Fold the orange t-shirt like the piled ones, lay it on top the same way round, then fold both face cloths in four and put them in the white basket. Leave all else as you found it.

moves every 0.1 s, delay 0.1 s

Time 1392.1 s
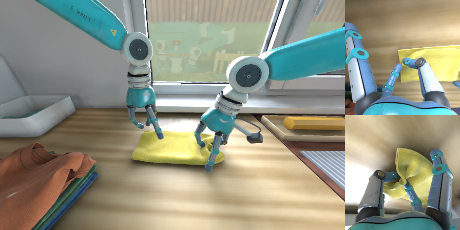C530 R524565320474596503404474509004t500485620i575500622m500503618r424500622e600488291 L479556335500600500580500560006t500509623i596500609m500490623r404500608e429464300 E500530

L501508501
L501508500
L501507499
L501506497
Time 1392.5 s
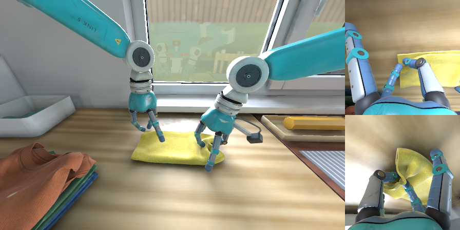C530 R524565320474596503404474509004t500485620i575500622m500503618r424500622e600488291 L479560336500600499579501561005t500509623i596500609m500491623r404500608e430467301 E500530

L503503494
L505500492e504497500
L507499492e507496500
L507499492
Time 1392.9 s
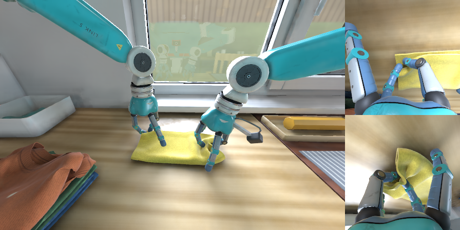C530 R524565320474596503404474509004t500485620i575500622m500503618r424500622e600488291 L480562334500600499579501561005t500509623i596500609m500491623r404500608e431468301 E500530

L506499492
L505499492
L505496494
L503494496
